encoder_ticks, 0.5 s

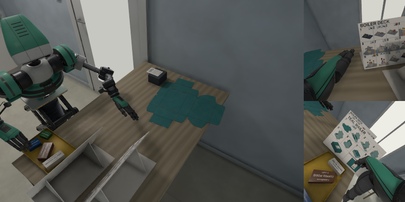R joints 57 114 -36 131 101 -47 13, 429 -340 1019, 9 2 -100, 96 26 9, 96, tips 15 -12 123, 21 104 125, 4 107 125, -13 107 122, -27 102 104. L joints 65 33 -39 94 39 -72 63, 672 124 970, 21 -45 -87, -95 -29 -8, 29, tips 56 -104 74, 27 -144 96, 4 -153 102, -18 -145 97, -39 -121 88. Torso joints 199. Base. Camera 1378 -418 1931, -47 56 -69, 77 63 -1
2696,3344,1633,3535,3199,1511,2199,96,15,-12,123,21,104,125,4,107,125,-13,107,122,-27,102,104,2790,2422,1605,3113,2492,1226,2769,29,56,-104,74,27,-144,96,4,-153,102,-18,-145,97,-39,-121,88,199,0,0,2048

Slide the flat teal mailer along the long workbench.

2696,3344,1634,3535,3199,1511,2199,96,15,-12,123,21,106,125,4,107,125,-13,107,122,-29,105,102,2852,2458,1532,3144,2429,1131,2656,29,55,-104,74,27,-144,96,4,-153,102,-18,-144,98,-40,-123,85,199,0,0,2048
